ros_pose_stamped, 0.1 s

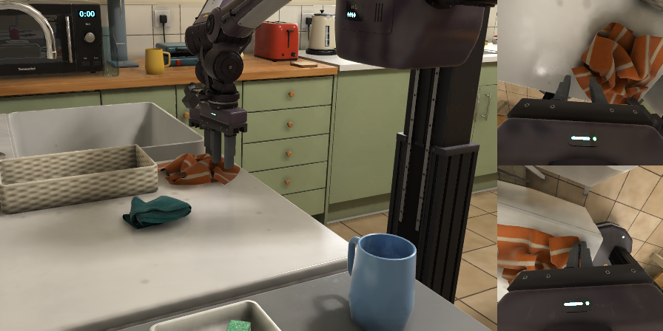R 365 -279 863, 2 0 -100, -93 -38 -2, 2. L 408 -109 900, 0 -1 -100, 21 -98 1, 36. Base. Camera 847 890 1258, -43 -85 -32, -90 44 2
right_pose: {position: {x: 0.3648, y: -0.2792, z: 0.8633}, orientation: {x: -0.830, y: 0.558, z: -0.006, w: 0.006}}
right_gripper: {position: 0.0025}
left_pose: {position: {x: 0.4082, y: -0.1093, z: 0.9003}, orientation: {x: 0.994, y: 0.105, z: 0.000, w: 0.007}}
left_gripper: {position: 0.0360}
base: {forward: 0.0000, left: 0.0000, turn_left: 0.000}

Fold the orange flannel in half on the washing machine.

right_pose: {position: {x: 0.3646, y: -0.2794, z: 0.8612}, orientation: {x: -0.830, y: 0.558, z: -0.004, w: 0.005}}
right_gripper: {position: 0.0036}
left_pose: {position: {x: 0.4073, y: -0.1059, z: 0.8753}, orientation: {x: 0.990, y: 0.144, z: -0.001, w: 0.007}}
base: {forward: -0.0001, left: 0.0002, turn_left: 0.000}
